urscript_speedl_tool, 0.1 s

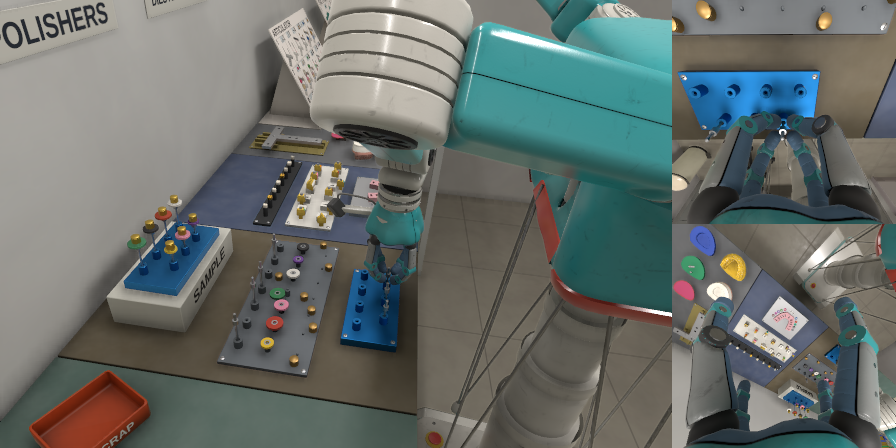R 175 159 884, 0 100 0, -26 0 -97, 126, tips 0 -73 123, 72 0 123, 0 72 123, -72 0 123. L 100 442 544, 0 100 1, -59 -1 81, 14, tips 0 13 123, 13 0 123, 0 -14 123, -14 0 123. Camera 1341, 2 55 84, 100 -4 0

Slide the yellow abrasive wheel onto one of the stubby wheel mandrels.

speedl(in_tool([0.000, 0.000, 0.000, 0.00, 0.00, 0.00]), a=5) # right
rq_move(0) # right
set_thumb([0.000, 0.000, 0.000]) # right
set_index([0.000, 0.000, 0.000]) # right
set_middle([0.000, 0.000, 0.000]) # right
set_ring([0.000, 0.000, 0.000]) # right
speedl(in_tool([0.000, 0.000, -0.030, 0.00, 0.00, 0.00]), a=5) # left
rq_move(225) # left
set_thumb([0.000, 0.000, 0.000]) # left
set_index([0.011, 0.000, -0.003]) # left
set_middle([0.000, 0.000, 0.000]) # left
set_ring([0.000, 0.000, 0.000]) # left
